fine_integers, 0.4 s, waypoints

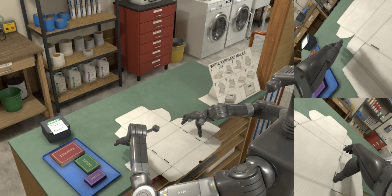R 491 -111 919, 15 0 -99, 99 0 15, 96, tips 15 -13 123, 21 106 124, 4 106 125, -13 107 122, -28 103 103. L 564 241 910, -9 3 -100, -96 25 10, 28, tips 56 -104 74, 26 -140 101, 4 -154 102, -18 -145 98, -39 -119 90. Base. Camera -196 867 1869, 61 -58 -54, -68 -73 1
49123,-11056,91944,21399,21397,1634,9600,1473,-1254,12288,2100,10568,12404,389,10605,12532,-1256,10714,12159,-2787,10324,10286,56366,24057,91038,18847,-24369,-1205,2817,5572,-10383,7432,2640,-14045,10079,392,-15356,10187,-1766,-14481,9759,-3930,-11935,8959,0,0,0

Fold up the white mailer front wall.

45685,-585,92080,20115,20083,3922,9600,1477,-1216,12295,2101,10575,12478,393,10557,12518,-1260,10709,12163,-2767,10491,10166,60257,25554,90531,15799,-26696,-1110,2878,5585,-10383,7423,2688,-14275,9762,396,-15370,10170,-1775,-14439,9737,-4015,-12273,8526,-18,-6,-3
